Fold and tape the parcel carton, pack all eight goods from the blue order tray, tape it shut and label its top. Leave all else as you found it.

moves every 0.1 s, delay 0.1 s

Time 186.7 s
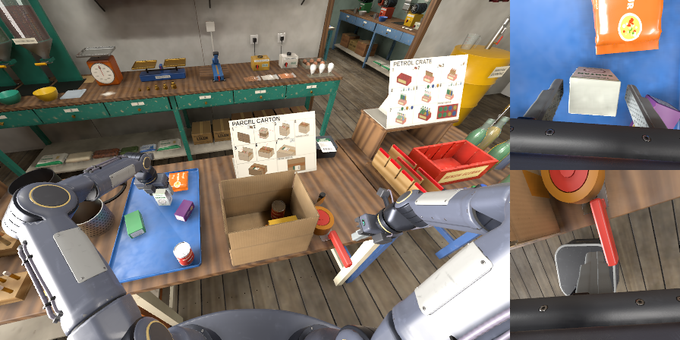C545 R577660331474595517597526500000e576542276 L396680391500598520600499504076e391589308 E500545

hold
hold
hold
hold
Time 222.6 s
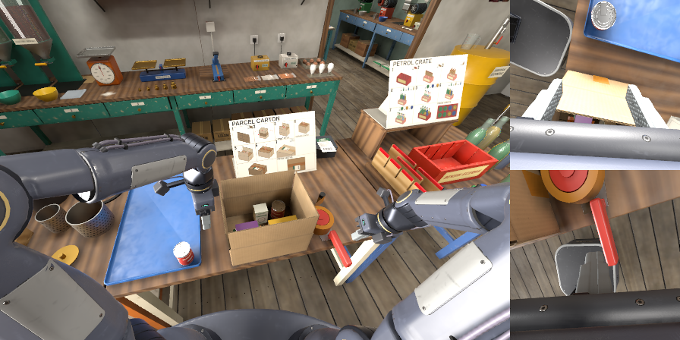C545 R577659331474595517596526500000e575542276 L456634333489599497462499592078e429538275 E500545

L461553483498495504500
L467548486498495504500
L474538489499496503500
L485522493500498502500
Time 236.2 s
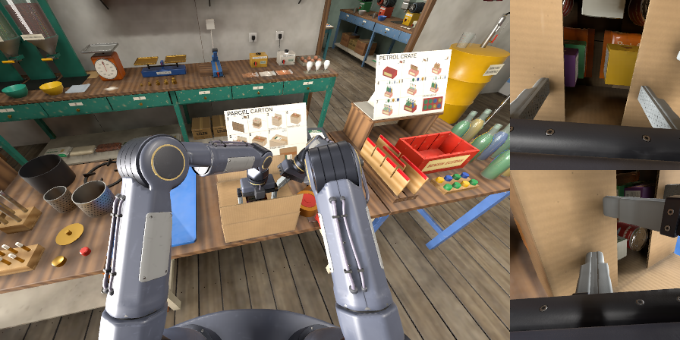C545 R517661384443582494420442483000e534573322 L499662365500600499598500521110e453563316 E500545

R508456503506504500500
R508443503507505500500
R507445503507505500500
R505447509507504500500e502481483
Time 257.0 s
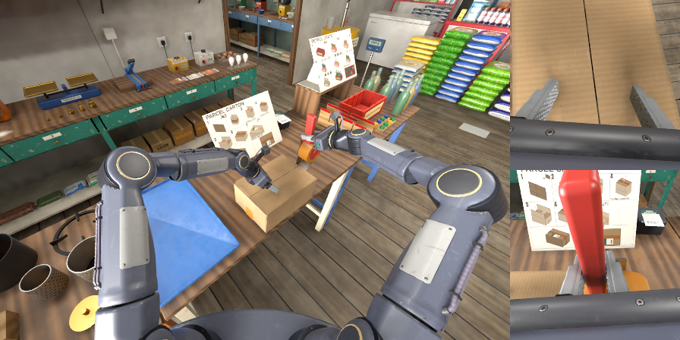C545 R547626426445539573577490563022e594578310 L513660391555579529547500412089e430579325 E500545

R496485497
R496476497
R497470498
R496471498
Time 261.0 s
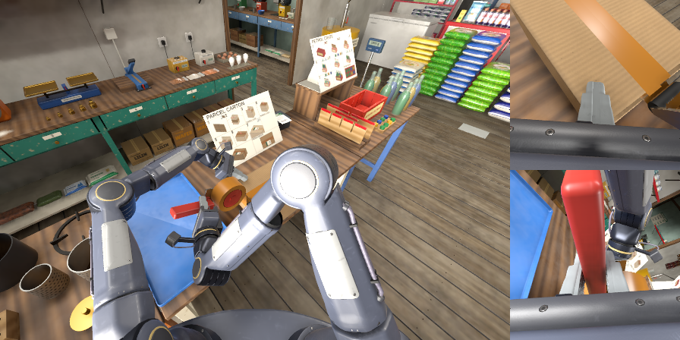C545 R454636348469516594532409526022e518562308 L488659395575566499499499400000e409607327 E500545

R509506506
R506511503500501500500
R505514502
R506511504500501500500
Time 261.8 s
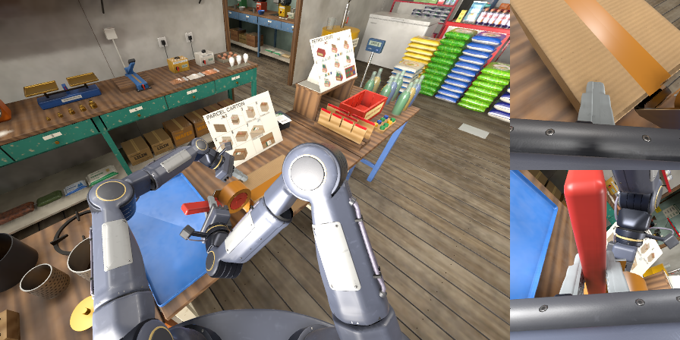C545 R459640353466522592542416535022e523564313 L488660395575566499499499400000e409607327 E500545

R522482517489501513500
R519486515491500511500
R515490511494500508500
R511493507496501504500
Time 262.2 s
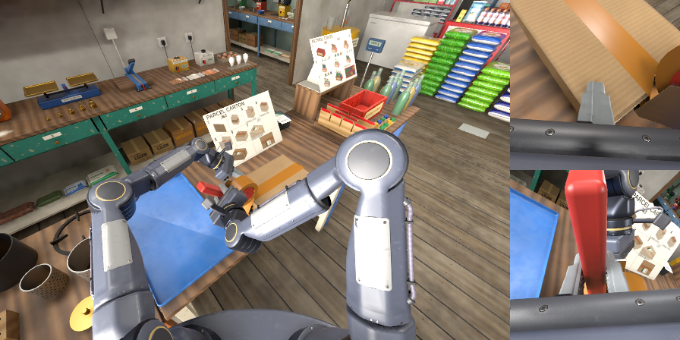C545 R467633360461530587559436549022e544558311 L488659395575566499499499400000e409607327 E500545

R507496504499501501500
hold
hold
R492490493 L497494503
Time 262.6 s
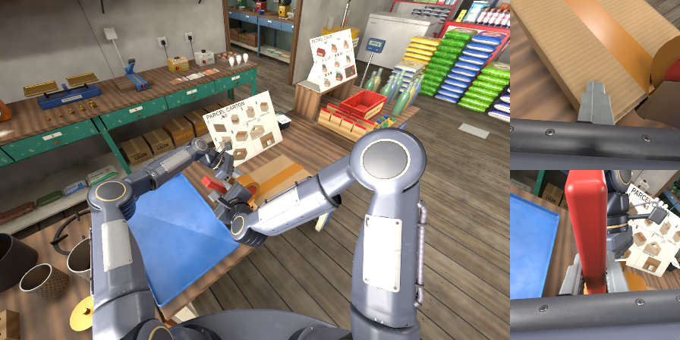C545 R470631361459532585562442552022e549556310 L488659395575566499499499400000e409607327 E500545

R484478486 L492480508
R486457487e503479476 L484466512
R501444497 L476463513
R521449515499500502500 L472463512
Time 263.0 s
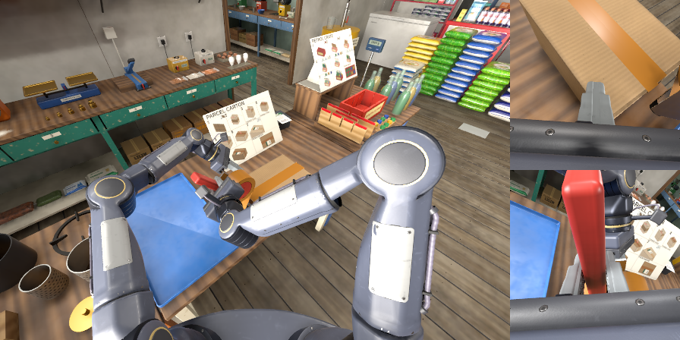C545 R465619357460532586562440551022e547552304 L482650398574567499499499400000e411603326 E500545

R538462530497500505500 L473466507500499501535
R550477540496500507500 L479479497497493502500
R556484544494500508500 L483491489493487504500
R558487544493500508500 L484499484491484505500
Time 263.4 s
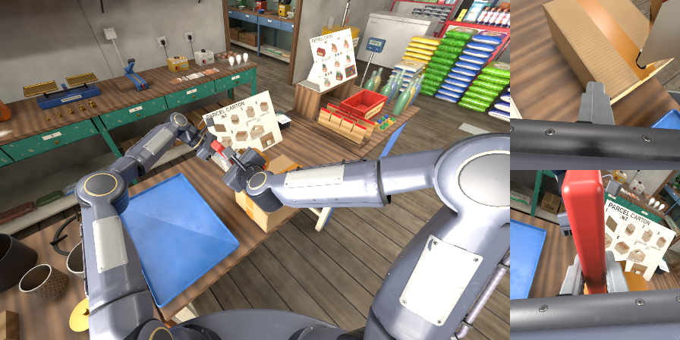C545 R481606371457534583566449555022e564545291 L472639400572569502506496400000e409597324 E500545

R556487542492501510500 L484500484492483506500
R549494528486507516500 L484499484492483505500
R536501510482513520500 L485499485493484504500
R523502501484513518500 L487499487494487503500
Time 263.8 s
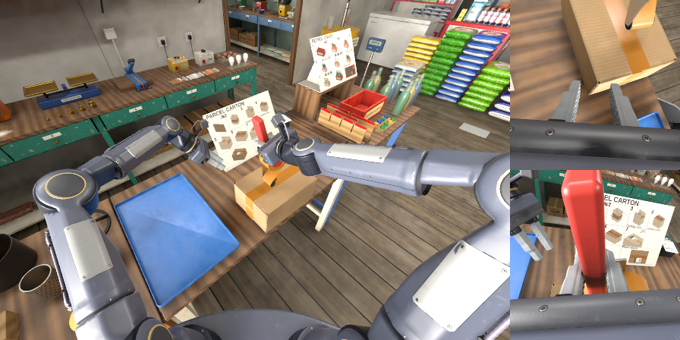C545 R503603386454540579578476558022e575545285 L465639394565575510531485406035e400587315 E500545

R516502500489509512500 L491499490496491502500
R514503501490508510500 L494499493497493501500e495495493
R513503501491508510500 L494500493497493502500
R514501500491509511500 L492499492497491502500
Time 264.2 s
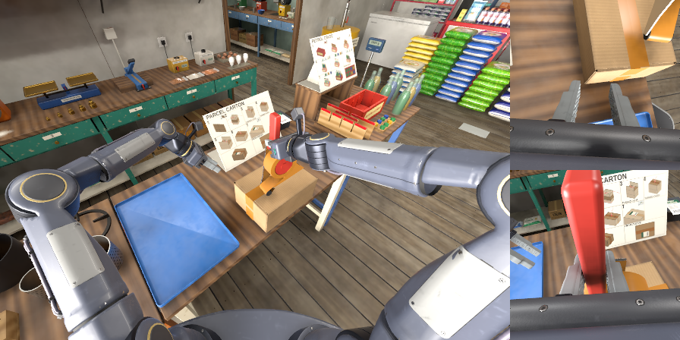C545 R510604387456546577588502548022e571542281 L461639390562577514545481413035e397581310 E500545

R521502500487512514500 L490498490496489502500
R524501500485514517500 L489499488495487502500
R527504500483517518500 L487499486495485502500
R533506501480521521500 L485499485495483502500
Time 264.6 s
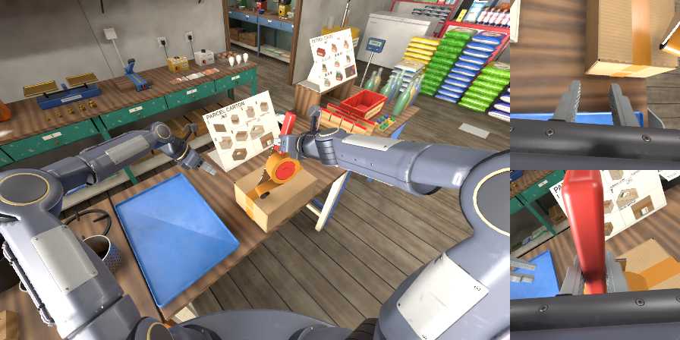C545 R518606388459552575591530529022e562538277 L457639387556580519560477423035e396575305 E500545

R534504501480522522500 L484498484495482502500
R535504500480524523500 L484498484495481502500
R535504500481525523500 L484498484495481501500
R533504499481525521500 L484499484495482501500
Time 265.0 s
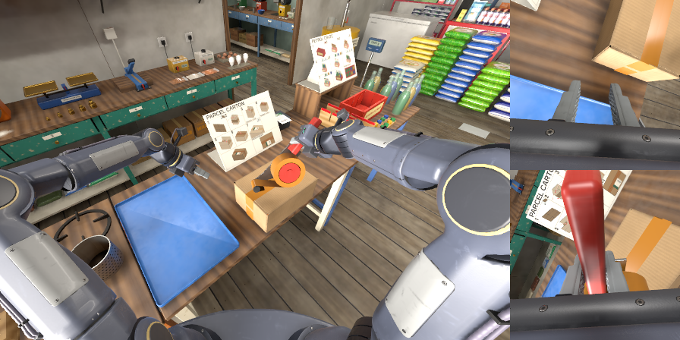C545 R530608388464560571581558492022e555537276 L450639381549583527577474441035e396566295 E500545

R533504499481525521500 L484499484496482501500
R534503499482527521500 L484498484497481500500
R535503499483528521500 L484498484497481500500
R533502498483528520500 L484498484497481500500
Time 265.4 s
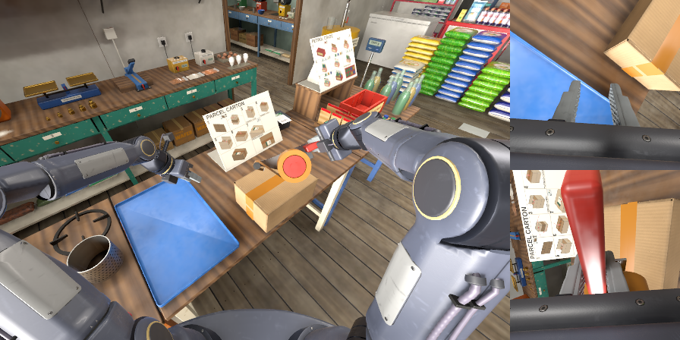C545 R546610388470570565543571444022e549538279 L442638374539585535591471470035e399557286 E500545

R534502498484528519500 L484498485498481499500
R534502497485529518500 L484498485499481499500
R535501497485530519500 L483498484499481499500
R534501496485531518500e489511522 L484497484499481499500
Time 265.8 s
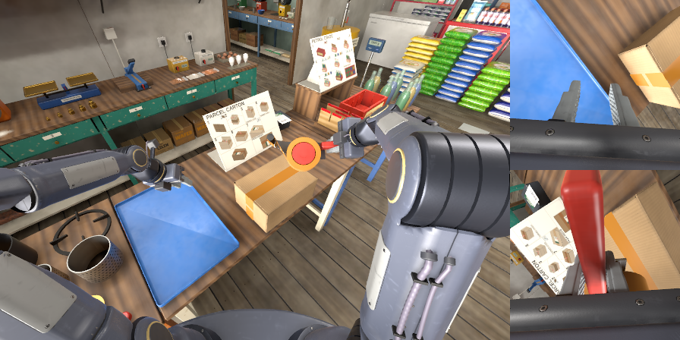C545 R561612388477577559495560420022e545540284 L435638368528586542595470497035e403550277 E500545

R534501496485531518500 L484498484500481498500
R534500496486532517500 L483498484500481498500
R535499496487533516500 L483498483501481498500
R535499496488533515500 L484497483501481497500
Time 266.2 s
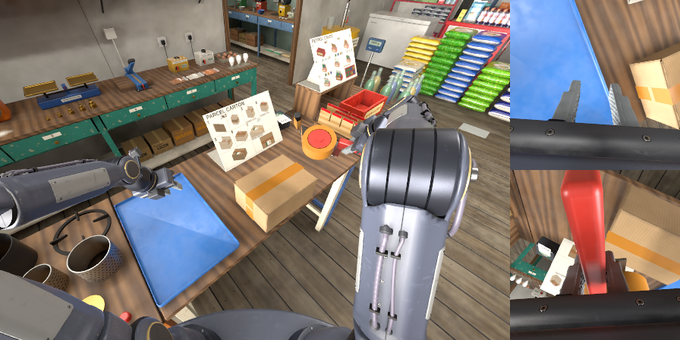C545 R575612387483584551446536424022e542544293 L428637361518586548591467524035e408545269 E500545

R535498495489534515500 L483498483501481497500
R535498495490534514500 L483498484502481497500
R535497495491534513500e505516523 L483497484503481497500
R534497495492534512500e507517523 L483497484503481497500
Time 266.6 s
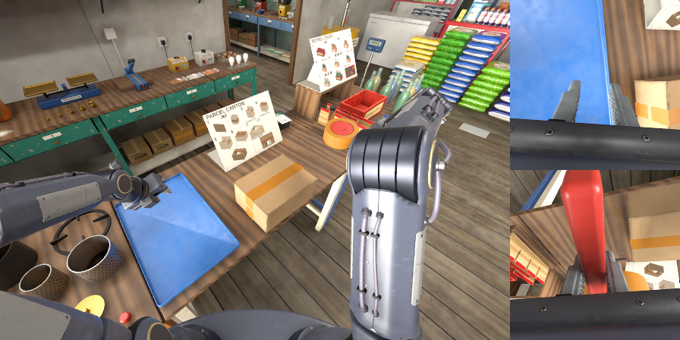C545 R590612385490589543410511457022e543550302 L421637355507584554579462547035e413541261 E500545

R524497496495525508500e507512514 L488498488502487497500
R510498498498511504500e505505505
Re502500501 L499499498500499500500
hold
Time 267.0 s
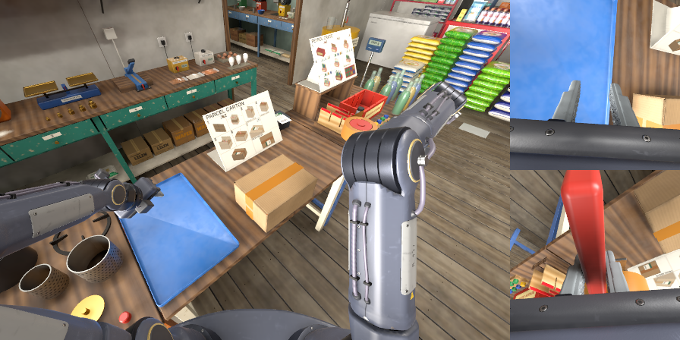C545 R598612384493592538401499484022e545555308 L417636351501582557570458558035e415539256 E500545

hold
R500497499502500500500
hold
hold
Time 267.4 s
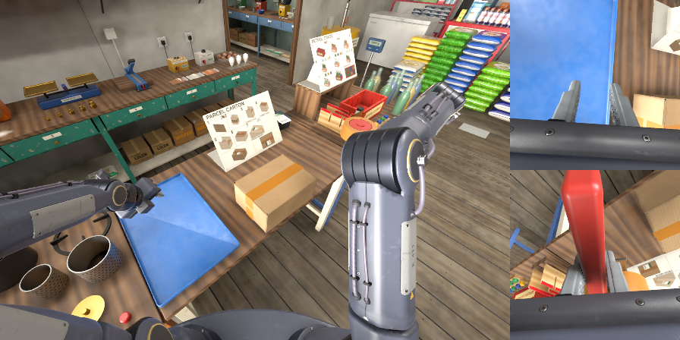C545 R598612385494592539401500484022e545555308 L417636351501582557570459558035e415539256 E500545

B501495503
B503488508
L501499499 B506481514
B508474518
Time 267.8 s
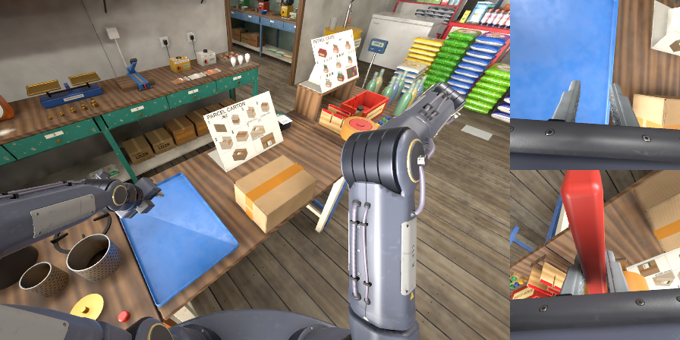C545 R598612385494592539401500484022e544555308 L417636352501582557570459558035e415539256 E500545

B510467523
B511461527
R501498498 B513455532
B515449535
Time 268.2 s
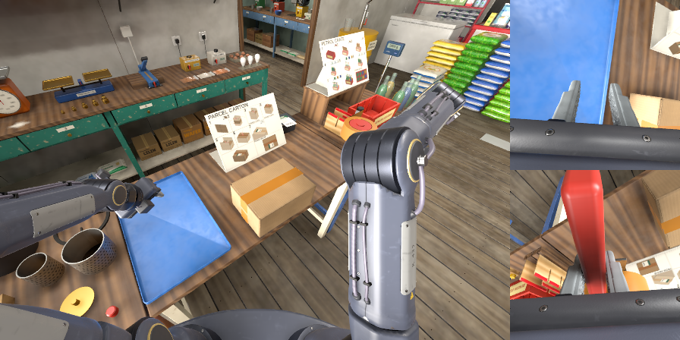C545 R598612385494592539401500484022e543555307 L417636351501582557570459558035e414539257 E500545

B517444539
B519439543
B520437545
B521434547
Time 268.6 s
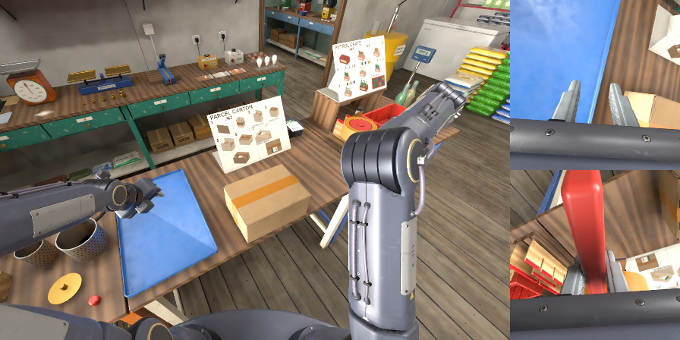C545 R598612385494592539401500484022e542555307 L417636352501582557570459558035e412539257 E500545

B522431549
B522431548
B522430549
B523429550
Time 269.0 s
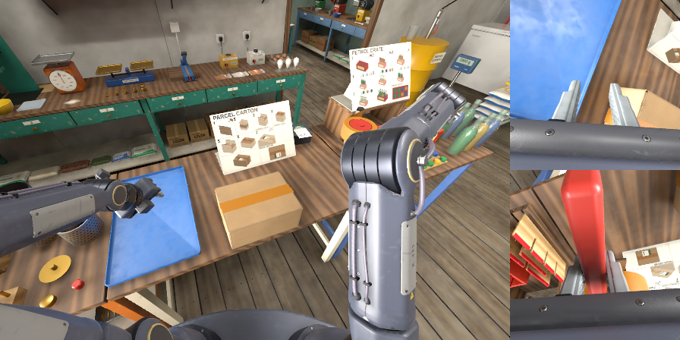C545 R598612385494592539401500484022e544555308 L417636351501582557570459558035e415539256 E500545

B522431549
B521433548
B520435546
B519439543
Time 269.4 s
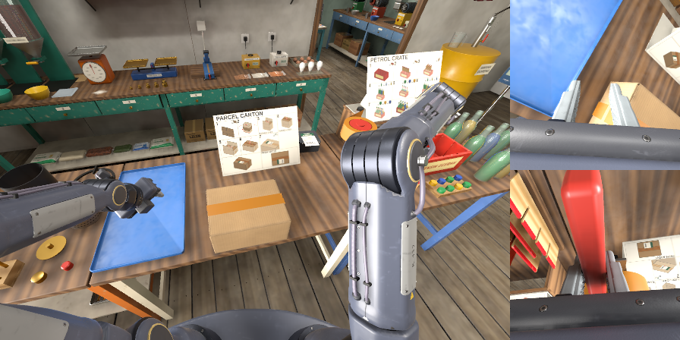C545 R598612385494592539401500484022e542555306 L417636351501582557570459558035e412539257 E500545

B518444539
B517447537
B514453533
B512459529
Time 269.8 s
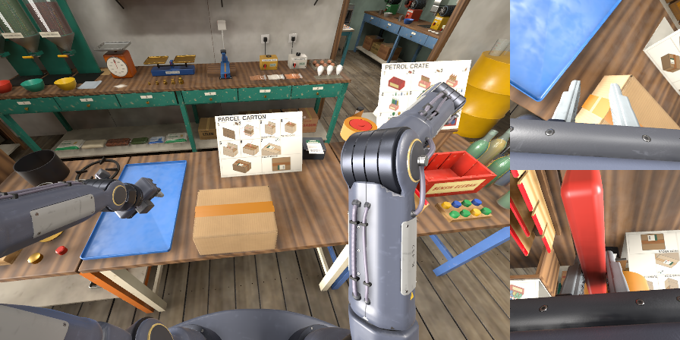C545 R598612384493592539401500484022e542555307 L417636351501582557570459558035e412539256 E500545

B510464525
B508471520
R499498499 B506478515
B504486510
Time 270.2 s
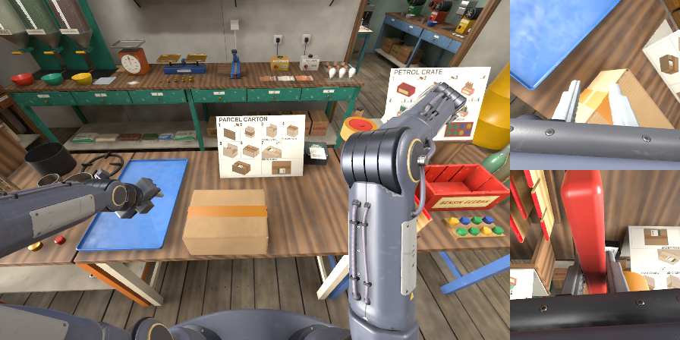C545 R598612384493592539401500484022e544555308 L417636351501582557570459558035e415539256 E500545

B502493505
hold
hold
hold
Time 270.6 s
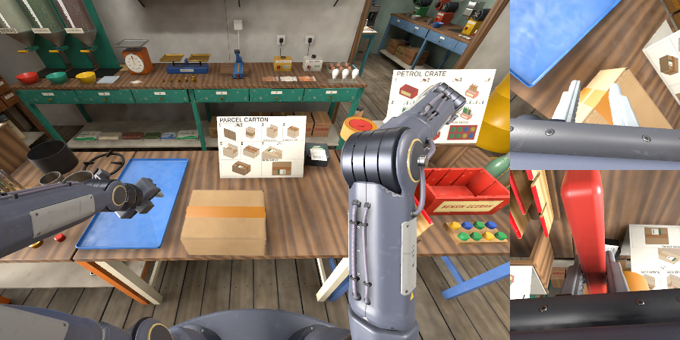C545 R598612384494592539401500484022e544555308 L417636351501582557570459558035e415539256 E500545

hold
R497523501
R493548503
R492560505
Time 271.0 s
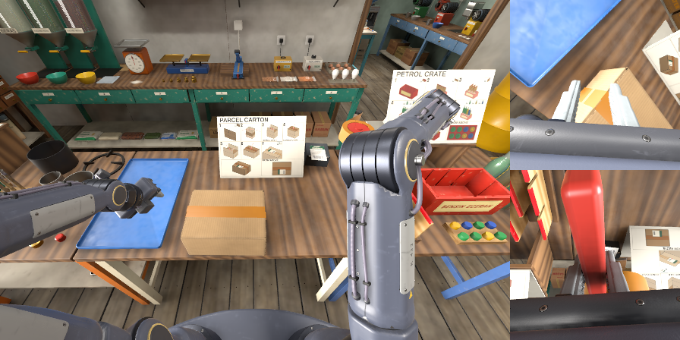C545 R597619385493592539401500484022e544555309 L417636351501582557570459558035e415539256 E500545

R492560505501499500500e495520519
R492558504e496522520
R492559504e500522519
R493558503
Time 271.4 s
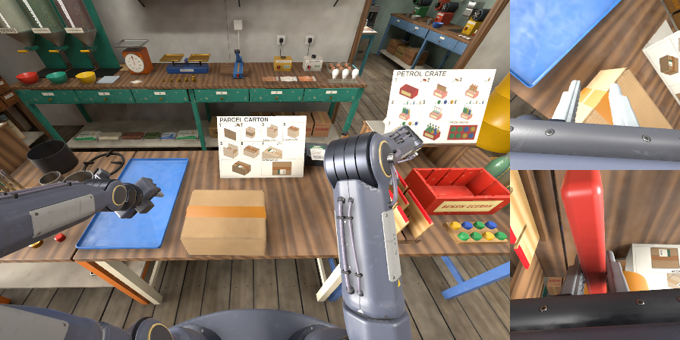C545 R594645388493592539401500483022e541563316 L417636351501582557570459558035e415539256 E500545

R494558503
R495559502502499501500
R497559501e509531519
R499552500e508530517
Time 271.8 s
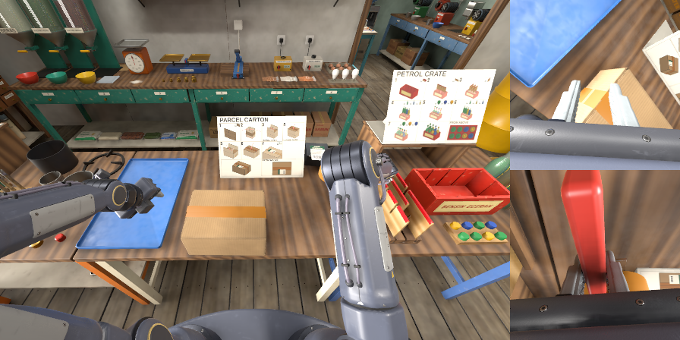C545 R591672389493592539402500483022e544573324 L417636351501582557570459558035e415539256 E500545

R499546499e509527514
R500536499e510522510
R500528499501499500500e509518507
R499515499e506510504
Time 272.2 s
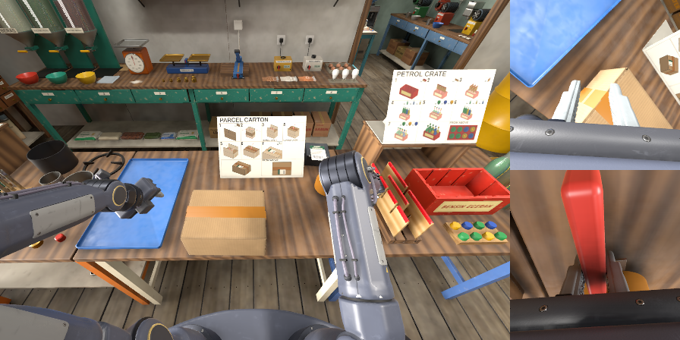C545 R591691389493592539402500482022e547585330 L417636351501582557570459558035e415539256 E500545

R499505500500500500528e503503501
Re501502501
hold
R500500499
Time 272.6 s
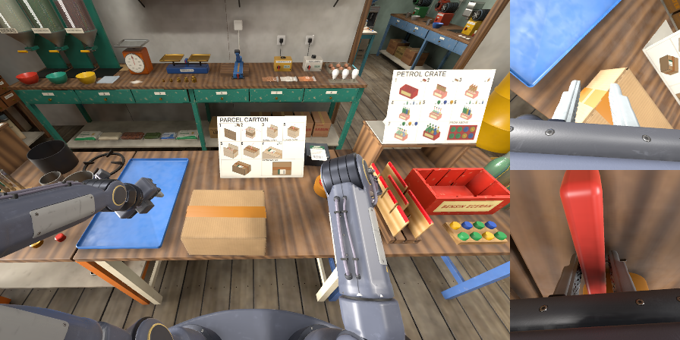C545 R591694390493592539402500482039e548588331 L417636351501582557570459558035e416539256 E500545

hold
hold
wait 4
R501499500
hold
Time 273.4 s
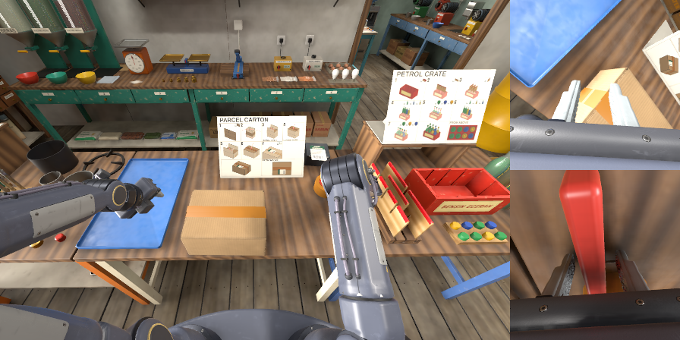C545 R591694389493592539402500482050e548588331 L417636351501582557570459558035e415539256 E500545

hold
R500499499
hold
R500496499
R500480499
R500462499
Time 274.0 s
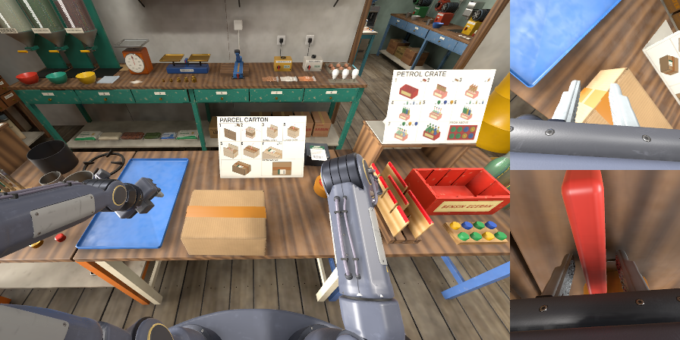C545 R591692389493592539402500482050e548588331 L417636351501582557570459558035e415539256 E500545

R499453499e490474488
R500453499e489477488
R500453500e491479488
R501458497499498499485e493481488
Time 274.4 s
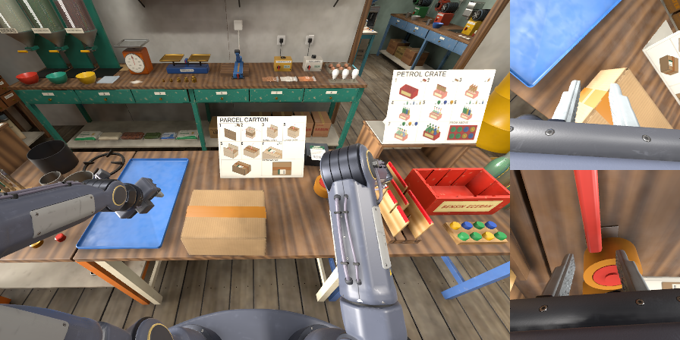C545 R591676390493592539402500482050e545577326 L417636351501582557570459558035e415539256 E500545

R500487484494486496500e497493496
R499518472489474492500
R499531467487467491500
R498529467488464492500
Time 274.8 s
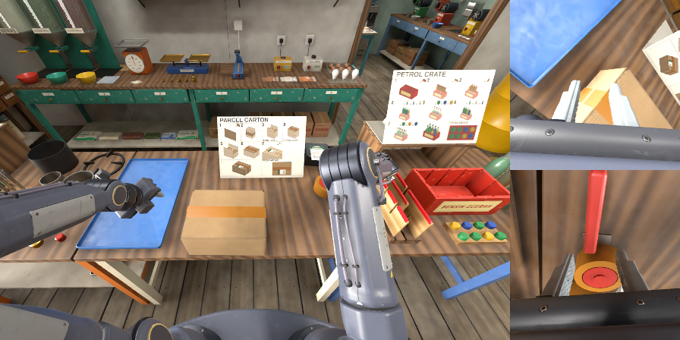C545 R591671382492596527410505457043e543574324 L417636351501582557570459558035e415539256 E500545

R498523471490463493500
R499519474491461493500e499508504
R499514479493460493500e498506503
R499511483495460494500e499503501
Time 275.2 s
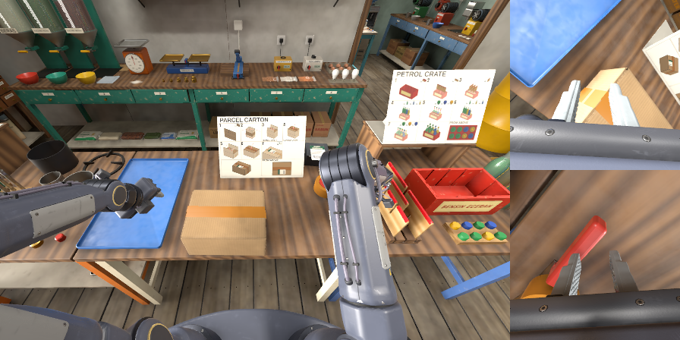C545 R590681371493599508447503415035e544577326 L417636351501582557570459558035e415539256 E500545

R499508487496459495500
R500505491497457494500
R501502497499457494500
R501500501500457494500
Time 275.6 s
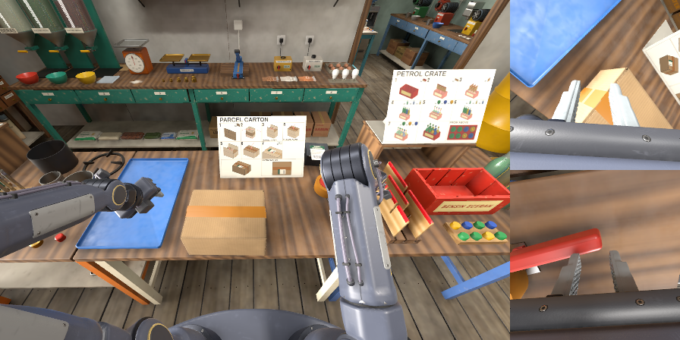C545 R590684366500600501506501400035e544576326 L417636351501582557570459558035e416539256 E500545

R501497505501457494500
R500494510502456493500e501492495
R501490515503456492500e501490494
R500486517504457491500e504487492
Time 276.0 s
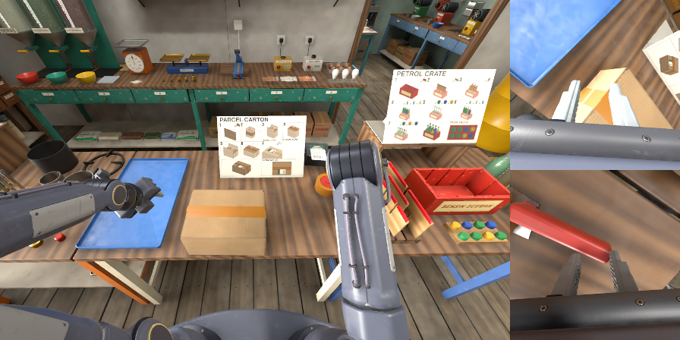C545 R590682369508600505564499424035e546573323 L417636351501582557570459558035e415539256 E500545

R500482521506456490500e506484489
R499479523507457489500
R498475526508458487500
R497470529509458485500
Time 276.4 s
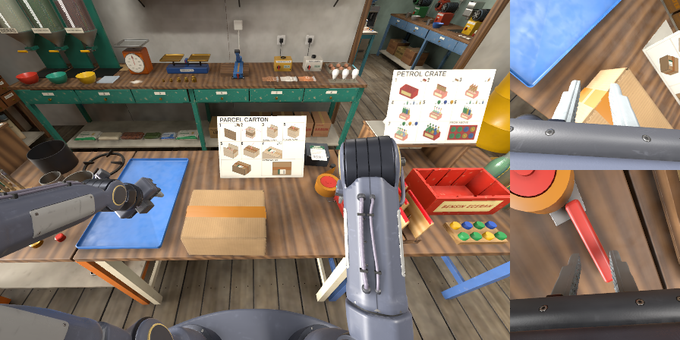C545 R590674379515597521597490478035e548566319 L417636351501582557570459558035e415539256 E500545

R496467530509459483500
R495462531510459481500
R493457530511461479500
R491452530512461477500
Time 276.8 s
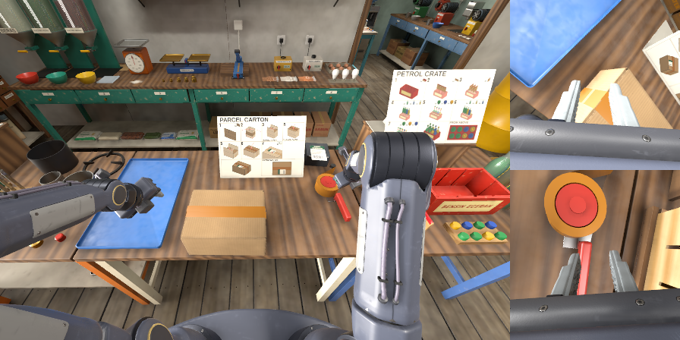C545 R588660392519587545587464533035e553559312 L417636351501582557570459558035e415539256 E500545

R488448529513462475500
R487444528513464473500
R485439525514466471500
R484440521514469471500
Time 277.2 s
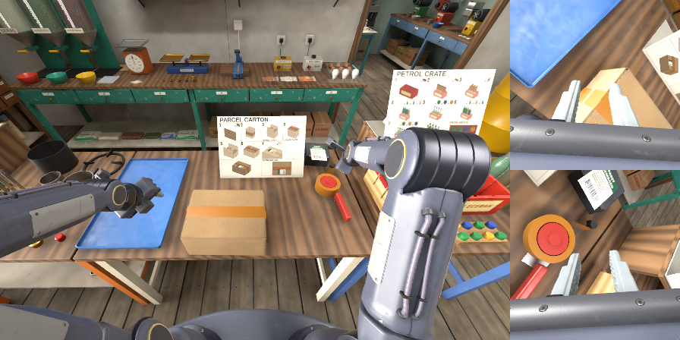C545 R584641403518572567547434559035e558551303 L417636351501582557570459558035e415539256 E500545

R489461511510481481500
R496485504
R501499500501499500500
hold
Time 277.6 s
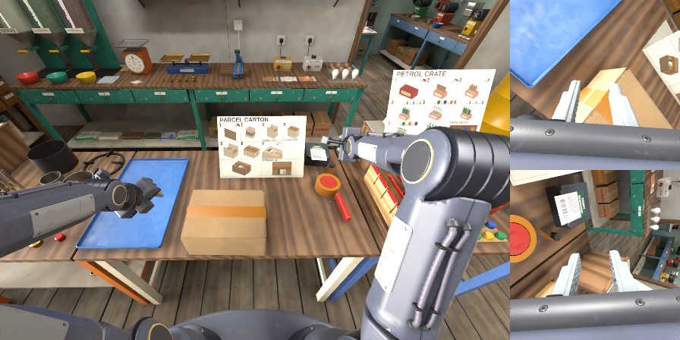C545 R579624410514557581509418557035e560547297 L417636351501582557570459558035e416539256 E500545

hold
hold
hold
B502502502
B506508507
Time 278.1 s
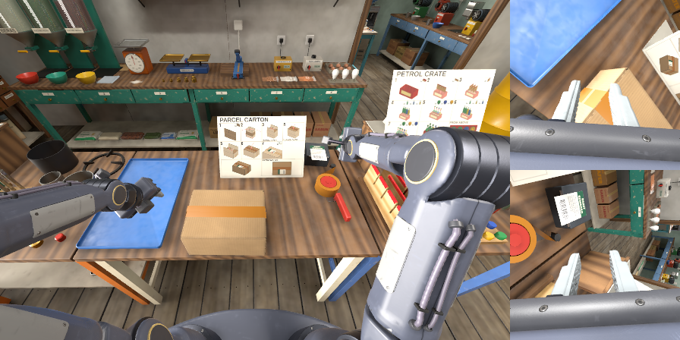C545 R579624409513557581509418557035e561548297 L417636351501582557570459558035e415539256 E500545

B509513511
B507511509
hold
hold
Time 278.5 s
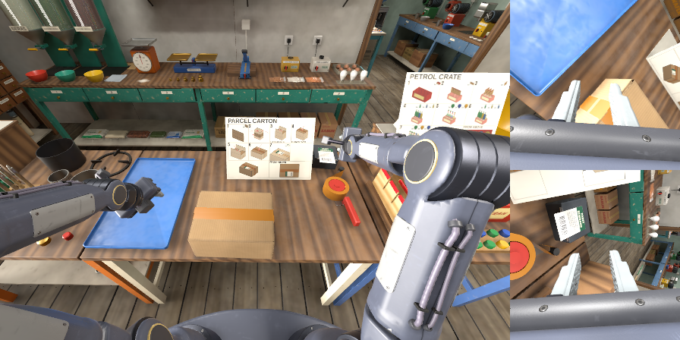C545 R580624409513557581509418557035e562548297 L417636351501582557570459558035e416539256 E500545

hold
hold
hold
hold
